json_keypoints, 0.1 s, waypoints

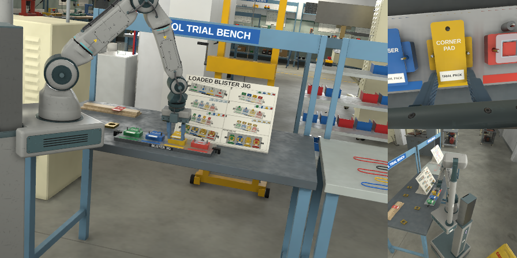R 507 -124 894, 15 7 -99, 58 -81 3, 45. Base. Camera -677 -1470 1423, 66 70 -26, 74 -66 11
{"arm": {"points": [488.9, -131.7, 1012.7, 488.5, -97.1, 893.3, 526.1, -150.0, 895.4]}, "base": [0.0, 0.0, 0.000]}

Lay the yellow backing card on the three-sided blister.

{"arm": {"points": [490.6, -132.1, 1002.3, 490.5, -99.9, 883.1, 524.5, -147.9, 884.5]}, "base": [0.1, 0.0, 0.000]}
